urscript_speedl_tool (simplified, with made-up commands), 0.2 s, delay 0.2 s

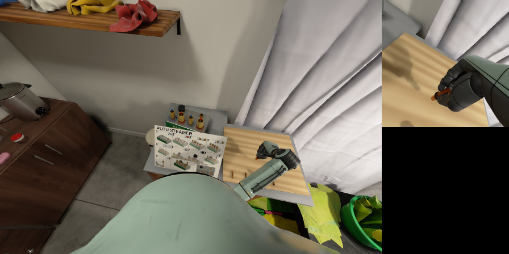R 456 756 349, 1 100 0, 36 0 93, 7, tips 20 41 148, 31 66 150, 8 68 150, -13 49 71. Base. Camera 1648, 2 80 60, 100 -2 0

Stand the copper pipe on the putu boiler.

speedl(in_tool([0.196, 0.114, -0.057, 0.01, 0.00, -0.46]), a=5)
rq_move(255)
set_thumb([0.000, 0.008, -0.004])
set_index([0.000, 0.000, 0.000])
set_middle([-0.004, -0.005, -0.004])
set_ring([0.000, 0.005, -0.007])
set_base([0.000, 0.000, 0.00])
